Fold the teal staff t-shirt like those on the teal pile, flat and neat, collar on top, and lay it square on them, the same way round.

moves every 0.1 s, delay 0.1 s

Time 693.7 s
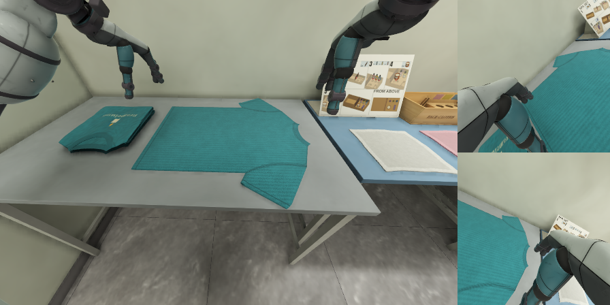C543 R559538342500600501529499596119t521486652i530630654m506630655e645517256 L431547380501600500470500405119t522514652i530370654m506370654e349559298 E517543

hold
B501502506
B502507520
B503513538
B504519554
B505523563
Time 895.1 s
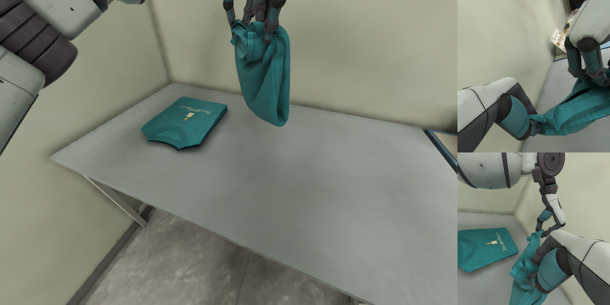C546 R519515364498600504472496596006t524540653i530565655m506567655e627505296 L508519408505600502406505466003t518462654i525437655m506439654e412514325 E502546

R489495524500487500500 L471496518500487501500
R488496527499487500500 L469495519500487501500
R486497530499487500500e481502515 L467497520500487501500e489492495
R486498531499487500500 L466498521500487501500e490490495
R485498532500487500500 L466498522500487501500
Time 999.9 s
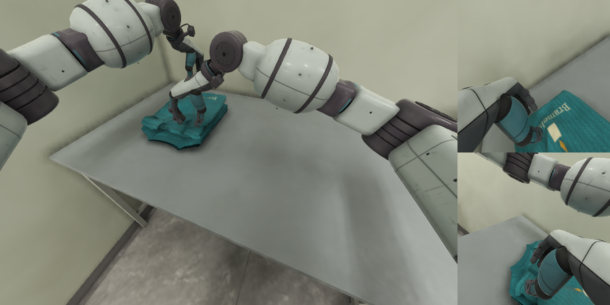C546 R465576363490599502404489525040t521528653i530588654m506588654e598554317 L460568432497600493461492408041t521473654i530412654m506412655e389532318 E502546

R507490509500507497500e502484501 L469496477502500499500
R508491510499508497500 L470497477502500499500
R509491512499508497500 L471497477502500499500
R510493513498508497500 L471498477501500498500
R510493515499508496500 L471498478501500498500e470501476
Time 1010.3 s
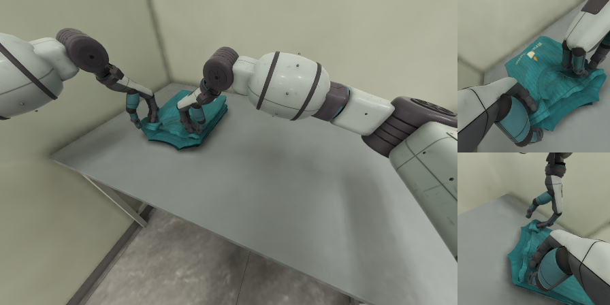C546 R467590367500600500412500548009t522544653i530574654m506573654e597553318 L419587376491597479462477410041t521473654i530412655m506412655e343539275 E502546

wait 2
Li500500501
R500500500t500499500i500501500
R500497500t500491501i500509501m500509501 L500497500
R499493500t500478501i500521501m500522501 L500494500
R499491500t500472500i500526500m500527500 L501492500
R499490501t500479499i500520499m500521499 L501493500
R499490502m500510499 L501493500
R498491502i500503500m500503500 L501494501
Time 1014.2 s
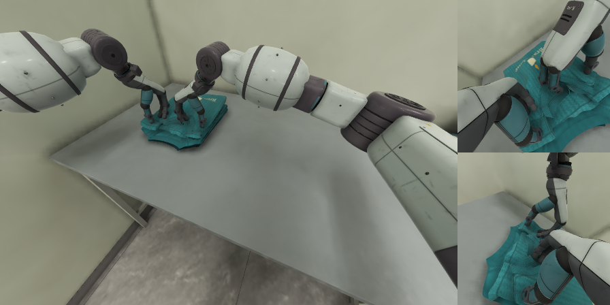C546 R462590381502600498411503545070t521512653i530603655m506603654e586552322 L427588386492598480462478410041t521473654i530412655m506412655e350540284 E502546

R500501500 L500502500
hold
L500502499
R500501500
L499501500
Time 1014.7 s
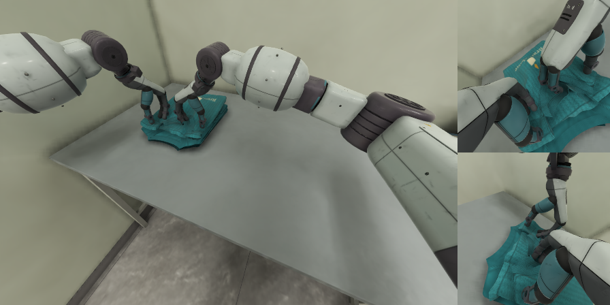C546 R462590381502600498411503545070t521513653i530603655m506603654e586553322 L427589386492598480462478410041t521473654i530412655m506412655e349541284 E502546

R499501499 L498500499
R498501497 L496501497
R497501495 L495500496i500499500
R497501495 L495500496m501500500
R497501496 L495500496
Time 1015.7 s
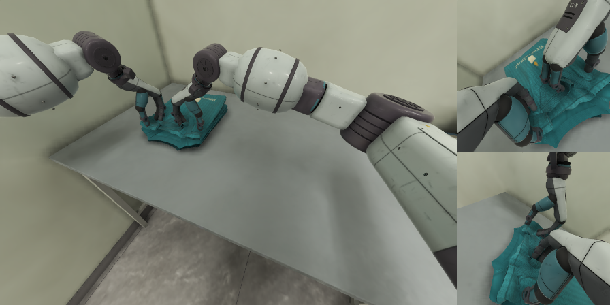C546 R460590377502600499411503545070t521513653i530603655m506603654e585553322 L424589383492598480462478410041t521473654i530412654m506412655e347541281 E502546

R498501496 L495500497
R498501496 L496500496i500500501
R498501496 L496501496
R497501495t502500500 L496500496
R497501495 L495500496i500501500
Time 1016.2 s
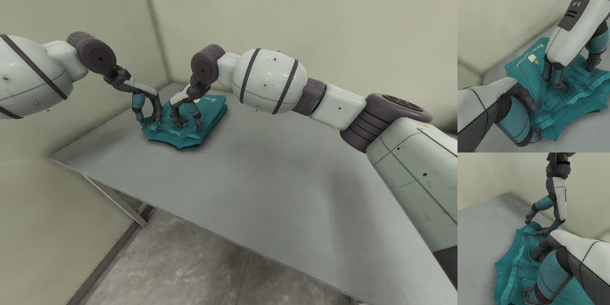C546 R459591375502600499411503545070t521512653i530603655m505603654e585553322 L421589381492598480462478410041t521473654i530411655m506412655e345541278 E502546

R498501496 L496500497
R499501498 L497501498
hold
Rm501500500
Rt500501500
Li500501499
hold
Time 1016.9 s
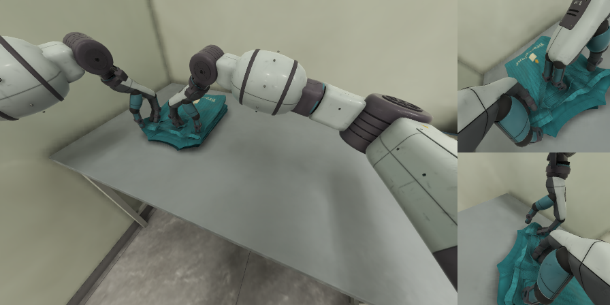C546 R458591374502600499411503545070t522513653i530603655m506603654e585553322 L420589380492598480462478410041t521473654i530412655m506412655e344541277 E502546

hold
hold
Li500499501
Rt500501501
Rm499500500
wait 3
Ri500498500m500499500
Rt500505499i500496500m500498500
Rt500509499i500493500m500497500
Ri500493500m500496500 Li500500499
Rm500496500
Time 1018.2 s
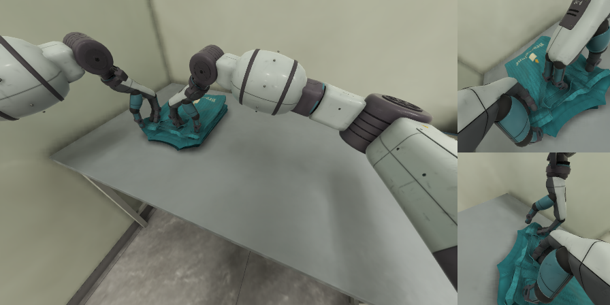C546 R458591374502600499411503545062t521518653i530599655m506601654e585553322 L420589380492598480462478410041t521473654i530412655m506412655e344541277 E502546

Ri500496500m500496500
Rt500502500m500497500
Rt500501500m500497500
Li500500501
hold
Rm500499500
hold
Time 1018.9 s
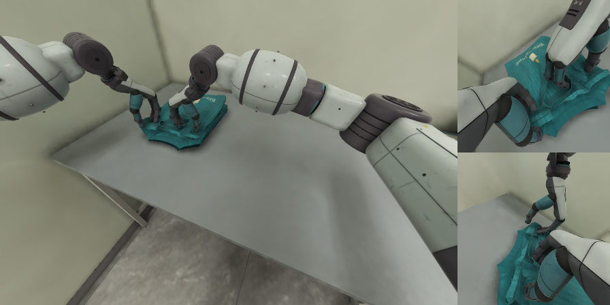C546 R458591374502600499411503545055t521520653i530595655m506595654e585553322 L420589380492598480462478410041t521473654i530412655m506412655e344541277 E502546

hold
L500501500
R500502499501500501500 L500502500
R500502499501500502500 L500504500
R501502500501500503500t500501500 Li500500499
R501503500501500503500 L500503500499500501500
R500503500502500503500 L500503501
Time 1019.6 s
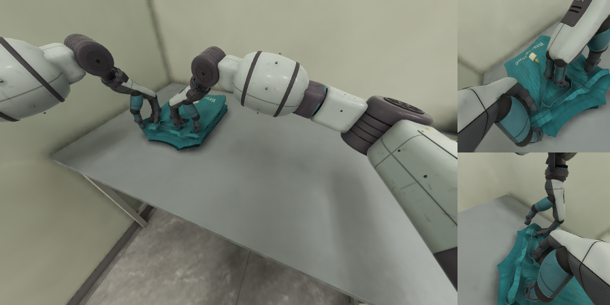C546 R458591374499600500411499545055t521519653i530595655m506594654e587555322 L420590380491598480462478410041t521473654i530412654m506412655e344541277 E502546

R500503500 Li500499500
hold
R500502501500500501500 L500503500
Li500499501
L500502500m501500500
Li500498501
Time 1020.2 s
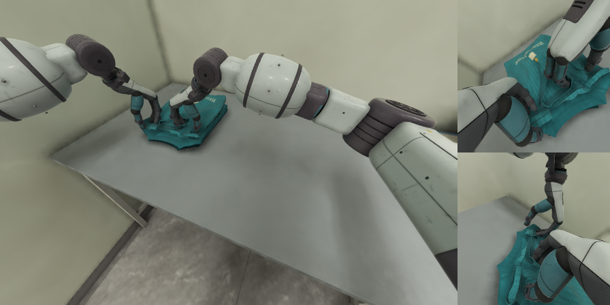C546 R458591374498600501411498545055t521519653i530594655m506594654e588556321 L420590380491597479462478410040t521473654i530413654m506412654e345541277 E502546

L500503500
hold
hold
Lm499500500
hold
L500502500i500497501
Lm500499500
L500503500
hold
Li500497500
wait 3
Lm500501500
hold
R499502500
R499502499 L499503499
R498502497 L497503498
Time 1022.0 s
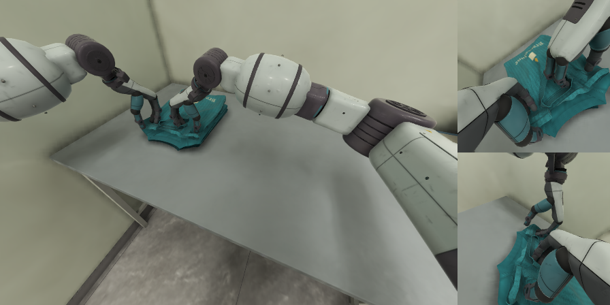C546 R458591374498600501411497545055t520519653i530594655m506594654e588556321 L420590380491597479462478410040t521473654i530412654m506412654e344541277 E502546

R498502496 L497502497
R498502496 L496502496m500500501
R498502496 L496503496m500499500
R498502495 L496503496
R497503495 L496502497i500502500
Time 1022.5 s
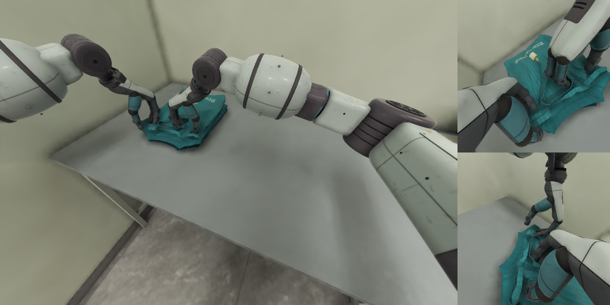C546 R458591372498600501411497545054t519520653i530595655m506594654e588556321 L419589378491598480462478410043t521473654i530408655m506411655e343541275 E502546

R497502495 L496502496i500503500
R498502495 L496502496i500503500
R498502495 L496502496i500503500m500501500
R498502496 L496502496i500503500
R498502496 L496502496
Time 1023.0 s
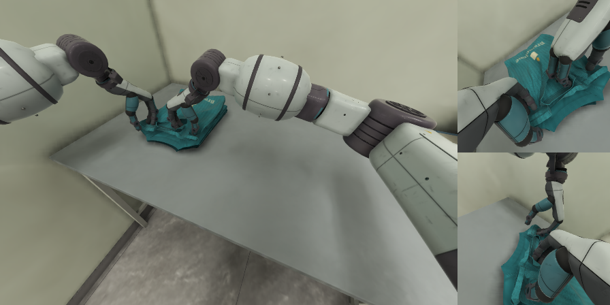C546 R457591369498600501411497545053t519521653i530595655m506594654e588556321 L417589376491597479462478410041t521473654i530410655m506412654e342541273 E502546

R498502496m500499500 L496501497i500503499
R498502495 L496501497
R498502495 L496502497
R498502495i500498500 L497501497i499501500
L498501498
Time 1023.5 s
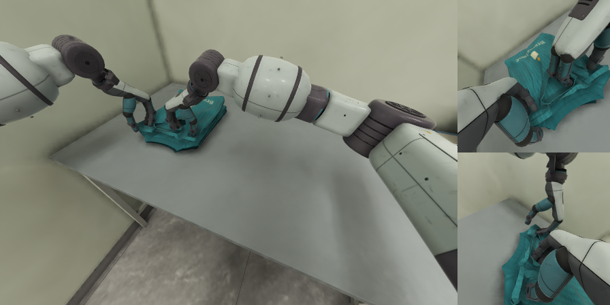C546 R456591367498600502411497545052t519521653i530594655m506593654e588556321 L415589375491597479462477410040t521473654i530413654m506412654e341541271 E502546

hold
Rt503500500
Li500500501m500499500
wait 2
R500498499t503502500i500497499m500499500 L499498500i500499499
R500494500t503509500i500493499m500497500 L499495500
R500491500t503517498i500488498m500494499 L499492500
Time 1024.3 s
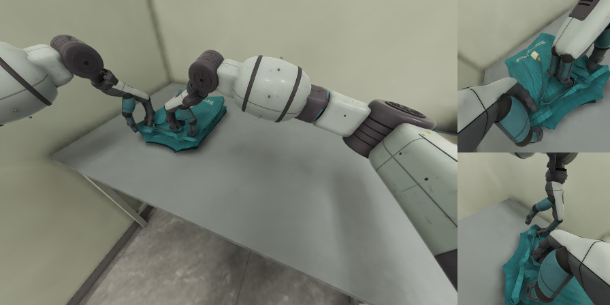C546 R456590367498600501411497545051t519522653i529593655m506593654e588556321 L415589374491597479462477410041t521473654i530413655m506411654e341541271 E502546

R500489500t502522496i500485497m500492498 L500490500m500501500
R501487500t502519495i500486497m500491498 L501489500
R501486500t501513497i500490498m500492499 L500488501
R502486500500500501500t500505500i500495500 L500487501
R502486500t498482505i500512504m500505502 L500486501500499499500
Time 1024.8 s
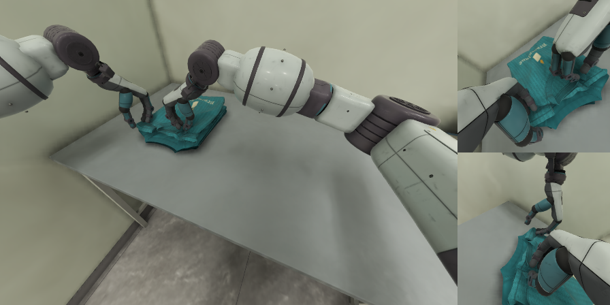C546 R456584367497600501411497545008t523549648i529573651m506581652e588553321 L415583375491597479462477410041t521473654i530412654m506412654e341540272 E502546

R503486501500502500500 L500487502501499499500
R502490501 L499491502
R501496501500502500500
hold
hold
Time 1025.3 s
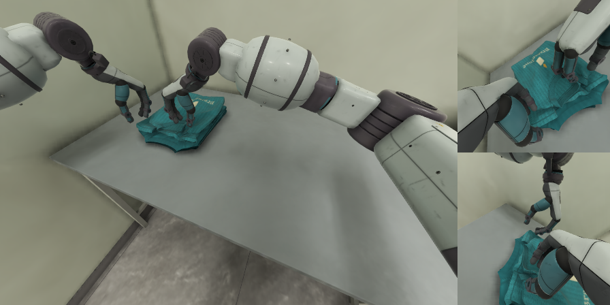C546 R457579367496600502412496547036t521530653i529586655m506586654e589551321 L415579375492598480463478410041t521473654i530412654m506412654e341539272 E502546

R502499502500506500500 L506500505503502499500t500498499i500499500
R505499504500512500500 L512500510505503498500
R506499505500515500500 L515500513506504497500t500494499i500502500m500501500
R506499506500515500500 L515501513507504496500t500500501i500500501
R506499505500516499500 L514501513507504496500t500501500i500499500
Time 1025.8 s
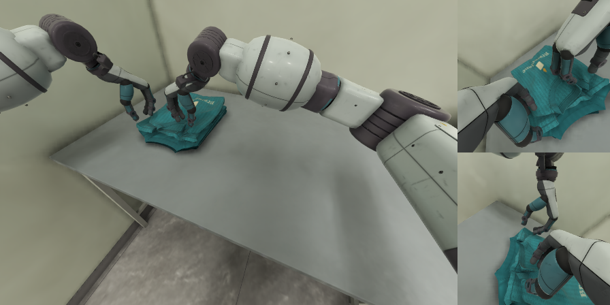C546 R459579369497600502419496559036t521530653i529586655m506586654e590551321 L419579379494599485459484410038t522470653i530412654m506412654e342540273 E502546

R505499504501516499500 L513501511507504496500t500494499i500504499m500503499
R505500504501516499500 L512501510508504496500t500501500i500502500m500501500
R505500504500516500500e498494501 L510502507509505496500t500501500
R505501504500517500500 L506503505508504497500
R504501503501516500500 L502503502506503497500
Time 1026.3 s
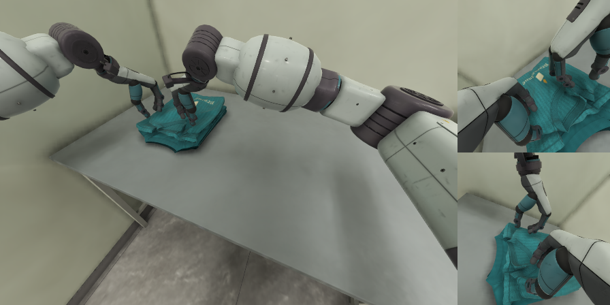C546 R462579371497600502439497579036t521530653i529586655m506586654e589549321 L426580385500600499452499412035t521469653i530414655m506414654e342542274 E502546

R504503503501516499500 L501504500503502498500
R504504503501515499500 L500506500
R504506503501515500500 L500508500
R504509503501515500500 L500509500
R504509502501515500500e491499503 L501508500
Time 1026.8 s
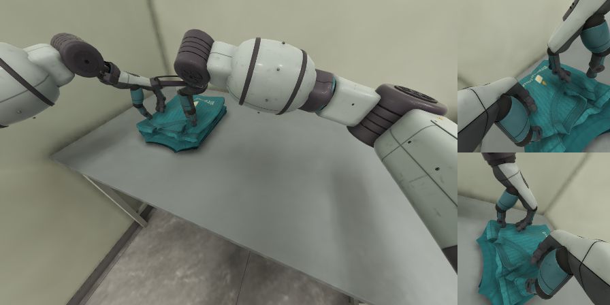C546 R464581373498600504466495594036t521530653i529586655m506586654e586549322 L426583386502600504449505414036t521470653i530413655m506414654e341544271 E502546

R503509501501515499500 L500508500
R502508500501512499500 L500508500
R500508500500509500500 L499507500
R500507500 L500506500
R500507500 L500506500
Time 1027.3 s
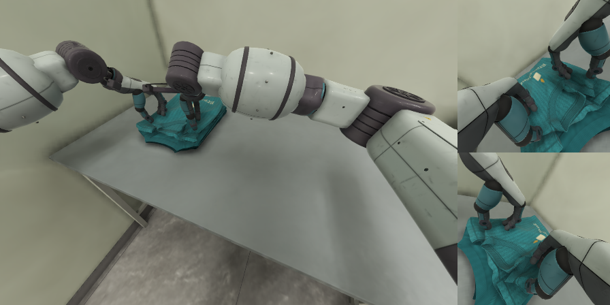C546 R465585374499600505487495599036t521530653i529586655m506586654e583550323 L427586386502600504449505414036t521470653i530413655m506414654e341546271 E502546

R501506500500500499500 L500505500
R500506500 L500505500e500498500
R500506500 L500504500
R500506500 L500504500
R500506500 L500504500
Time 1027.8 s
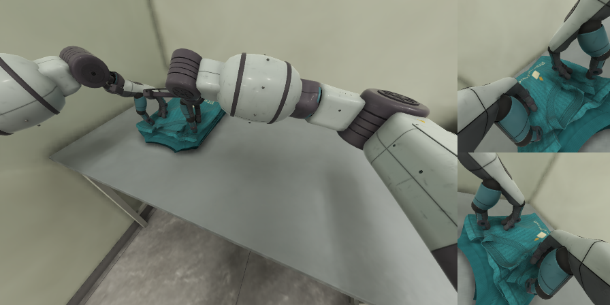C546 R465588374499600505487495599036t521530653i529586655m506586654e583552323 L427589386502600504449505414036t521470653i530413655m506414654e341546271 E502546

R500505500 L500504500
R500504500 L500503500
hold
Rm500500501
Ri501500500 Li500501500
Lt500501501
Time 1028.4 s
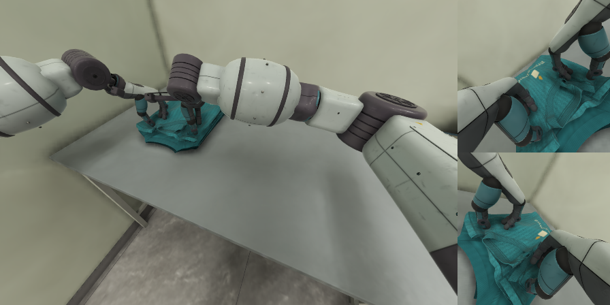C546 R465590374499600505487495599036t521530653i530586655m506586655e583552323 L427590386502600504449505414036t521470654i530414655m506414654e341546271 E502546

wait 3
Ri500501499 Lm500499501
R500502500 L500502500
R500503500 L500503500
Rt500499501i499500500
Lt500501500
hold
L500503501t500501499
Ri500500501 Lm500500499
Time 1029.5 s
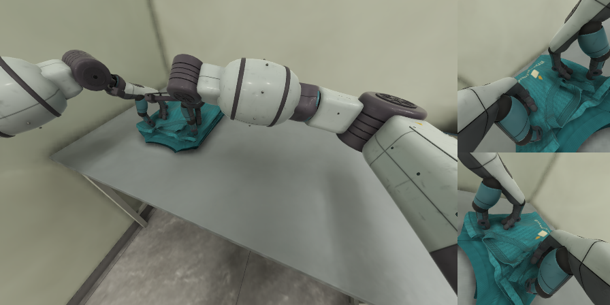C546 R465590374499600505487495599036t521530654i529587654m506586655e583553323 L427590386502600504449505414036t521470654i530414655m506413655e341546271 E502546

L500502500i501500499
hold
Rt501499500m500501500 Lt501501500
R500502501 L500502501t501496500i499503500m500501500
Ri501500500 Lt501490498i499507499m500503499
Lt501485497i499511498m500505499
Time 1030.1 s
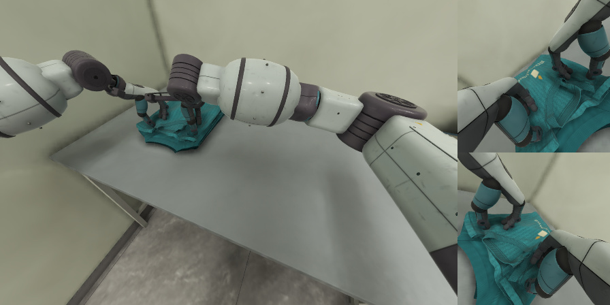C546 R465590374500600505487495599036t522530654i529586655m506586654e583553323 L427591386502600504449505414034t522469653i530415654m506414654e341546271 E502546

Rt500499499 L500502500t501489498i500508499
Ri500500499 L500502500t500498500i500503500
L499502500t500503502i500499501m500501501
Lt499505502m500501501
Li500499501
L500502500500500500500m500502501
Rt500500501i500500501 Lt500502500m500502500
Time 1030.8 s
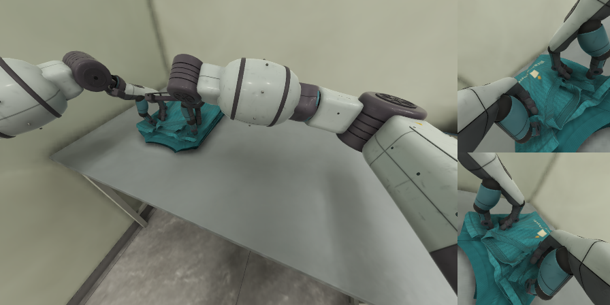C546 R465590374500600505487495599036t522529653i530586654m506586654e583553323 L427591386503600505449505414020t522461652i530423654m506418654e341546271 E502546

Rm501501501 Lt500502501
hold
Lm500501500
Rt499499500 Lt500502500
Rm500501500
Rm499501500
Ri499500499
hold
hold
R500502500
Ri500500501
hold
Ri501500500
Rm500501501
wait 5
Rt501500500
hold
Ri500500501
Rt500499500
hold
Rt500501500i500497500m500498500 Lt500499500i500500501m500502500
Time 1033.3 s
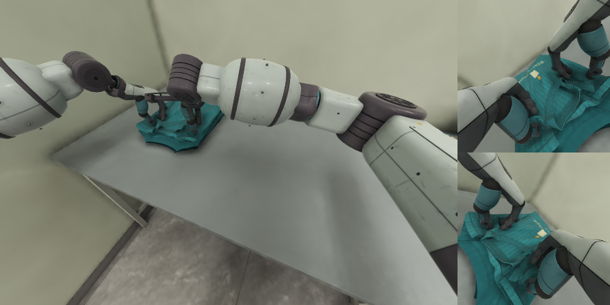C546 R465590374499600505487495599036t522530653i530586655m506586655e583553323 L427591386503600505449505414021t522463652i529423654m506419654e341546271 E502546

R500502502t500504501i500494500m500495500 L500502501t500493499i500504499m500504499
R500502503t500504500i500493499m500495500 L500503502t501486496i500509497m500506498
R499502503t500505500i500493500m500494500 L500503503t502482495i500511496m500508498
R499502503t500506500i500493500m500494500 L501502502
R499502504i500494500m500494500 L501501502i500507498
R500502504t500506499i500493499m500494499 L501502502t500491497i500508498m501504499
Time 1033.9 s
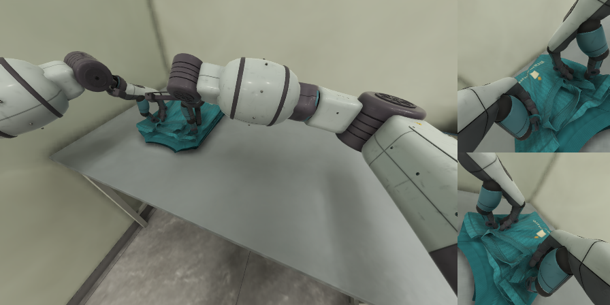C546 R465590375500600505487495599023t521534654i530576655m506580655e582553323 L427591386503600505449505414002t523450650i530429652m506426653e341547271 E502546

R500502504t500507499i500493499m500493499
R500503503t500507500i500494500 L501502502i500508497m500504499
R499502503t500505500i500495500m500495500 L501502502t501489496i500509497m500504499
R499502503t500506500i500495500m500495500 L501502502
R499502504t500508499i500494500m500495500
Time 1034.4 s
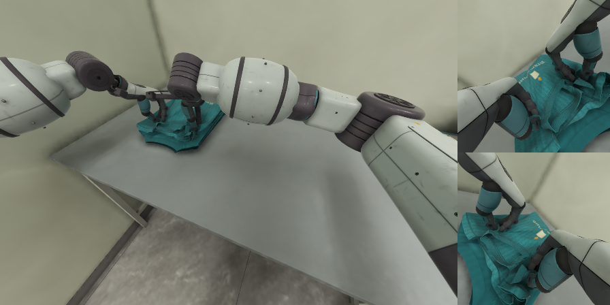C546 R465590376500600505487495599010t522540654i530567655m506573655e582553323 L428591387503600505449505414001t523451650i530430653m506428652e342547272 E502546

R500503504t500508499i500494499m500494499 Li499509497
R500502504t499508499m500494500 L500503501t500488496m500503499
R500502503t499503499m500494500
Rt500508498i499495499m501498499 L500502501i500510497
R500503502t501517495i499489496m501496497 Lm500503500
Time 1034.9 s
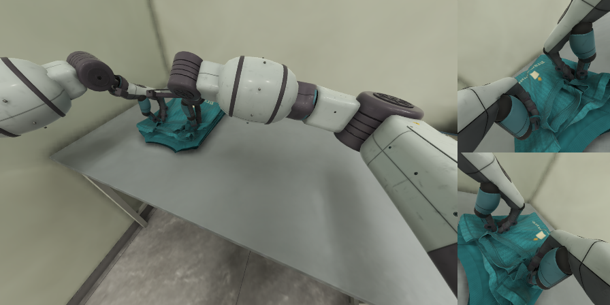C546 R465589378499600505487495599002t522543655i530564655m505567656e581553324 L428591387503600505449505414001t523451651i530430653m506429652e342547272 E502546

Rt502525492i499485494m501494496
Rt502527490i499484493m500493496 L500503501t500486495m500504499
Rm500493497 Li499510496
R500503501
hold
hold
L499502501
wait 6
R500500501 L499500501
R500498501 L499498501
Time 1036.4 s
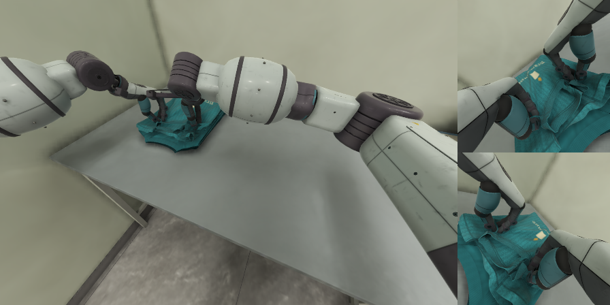C546 R465590378499600505487495599001t522544654i531564655m506567654e581553324 L428591387503600505449505414000t523451651i529431653m506430653e342547273 E502546

R500496500 L498495501
R500494499 L498493501
R500492499 L498491500i500511496
R500491499 L498491500
R500491499 L498491500
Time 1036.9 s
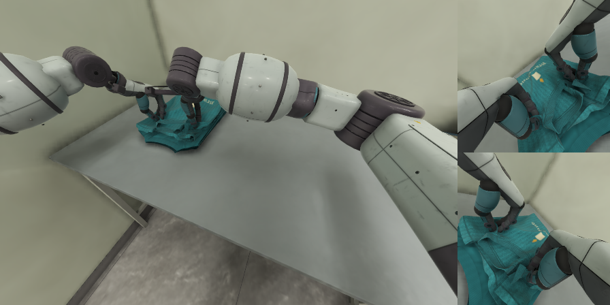C546 R465587377499600505487495599000t522544654i531564655m506567654e581552323 L427588387503600504449505414000t523451651i529431653m506431652e342546272 E502546

R500491499 L498491501t501486495
R500492499 L498491501
R501493499 L498492501m500503499
R501493499 L498493500
R500494499 L498494500
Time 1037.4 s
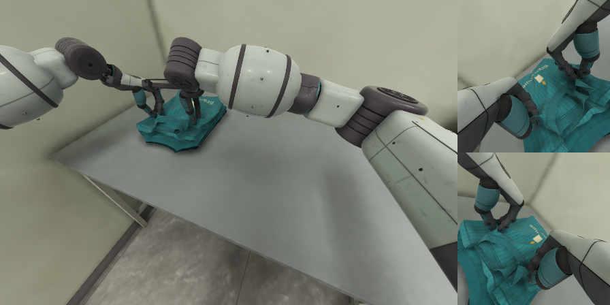C546 R465583377499600505487495599000t522544654i531564655m506567654e581549324 L426584388503600504449505414000t523451651i530431653m506432652e342545272 E502546

hold
Lt501485495
R500500500
Li500512496
hold
Lm501503499
Li499513495
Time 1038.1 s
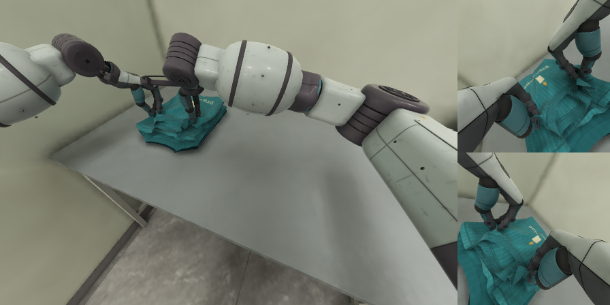C546 R465581376499600505487495599000t522544654i531564655m506567654e581549324 L425582388503600504449505414000t523451652i530431654m506433652e342545272 E502546

R500499500
hold
hold
Lt501484494
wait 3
R500496500 L499496501
R501492500e502494500 L498492501
R501490500e500490501 L497489501
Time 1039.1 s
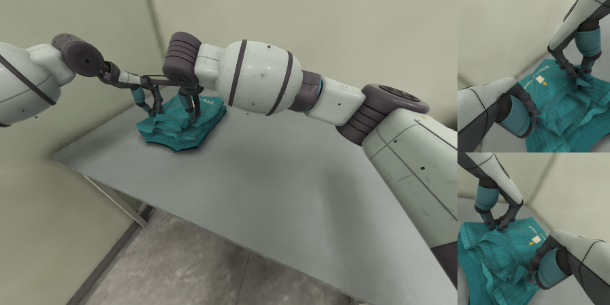C546 R465581376499600505487495599000t522544654i531564655m506567654e581549324 L425582388502600504449505414000t523451652i530431654m506433652e342544272 E502546

R501490499 L497489501
R500489499 L497489502
R500488500 L496488502
R500488500 L496487502
R501487499501500500500 L495487502e499493499
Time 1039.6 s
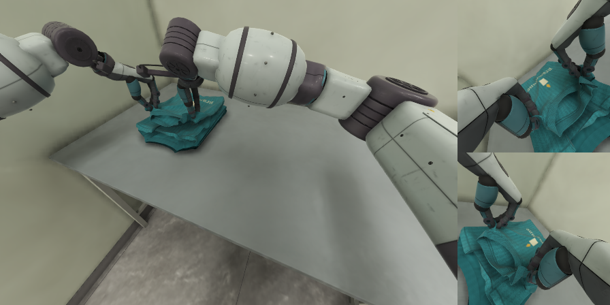C546 R465574376499600505487495599000t522544654i531564655m506567654e581544324 L424575389503600504449505414000t523451652i530431654m506433652e342543273 E502546

R501487499 L495487502
R501488499 L495487502
R500489499 L496488502
R500490498 L495489501
R499491497 L494490500
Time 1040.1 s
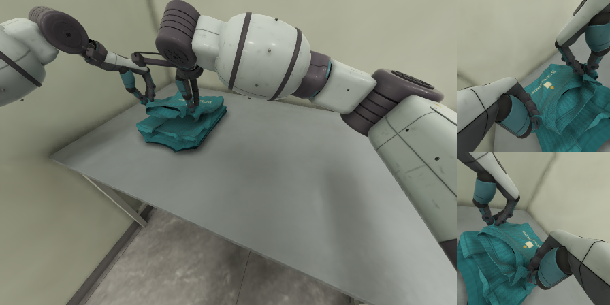C546 R466568376499600506487494599000t522544654i531564655m506567654e581541324 L421569390503600504449505414000t523451652i530431654m506433652e342540273 E502546

R499491497 L494490500
R499492496 L495491500
R499493496 L496493499
R499494496 L496494499
R499495496 L496494499
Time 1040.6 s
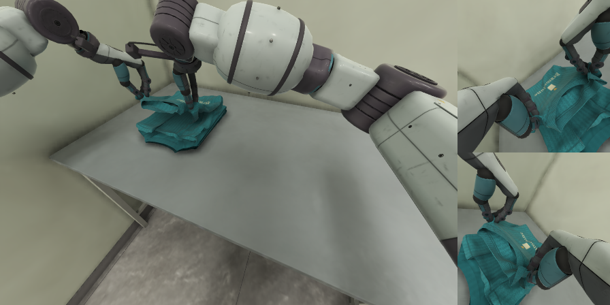C546 R465564374499600506487494599000t522544654i531564655m506567654e580539324 L419564389503600504449505414000t523451652i530431654m506433652e342539273 E502546

R499496496 L496495499
R499497496e499495500 L497496499
R499498498e500495500 L498498499
hold
hold
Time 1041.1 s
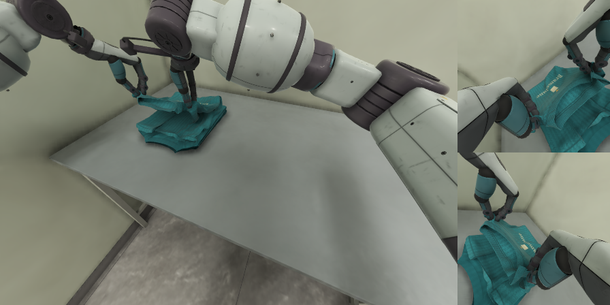C546 R465563372499600506487494599000t522544654i531564655m506567654e580538325 L417563389503600504449505414000t523451652i530431654m506433652e341539272 E502546

hold
hold
hold
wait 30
R500502499 L499502499
R499504498 L499504498
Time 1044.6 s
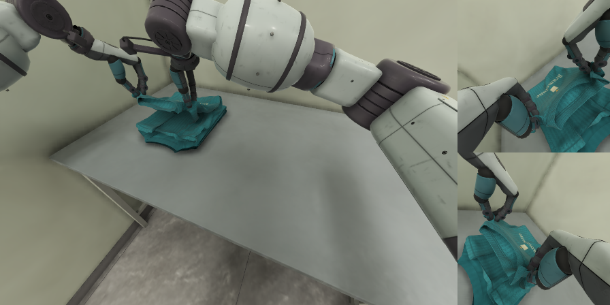C546 R465563372499600506487494599000t522544654i531564655m506567654e580538325 L417563389503600504449505414000t523451652i530431654m506433652e341539272 E502546

R499506497 L498505498
R498506497 L498505498
R499506497 L498506497
R499506496 L499507497
R499507496 L499507497
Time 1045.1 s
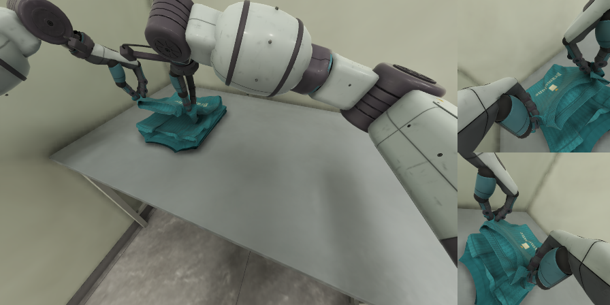C546 R464566371499600506487494599000t522544654i531564655m506567654e580540325 L416566388502600504449505414000t523451652i530431654m506433652e340540270 E502546

R498508496499501500500 L499507497
R498508497 L498508496
R498509497 L498509496
R499509497 L498509497
R499510496 L499510497
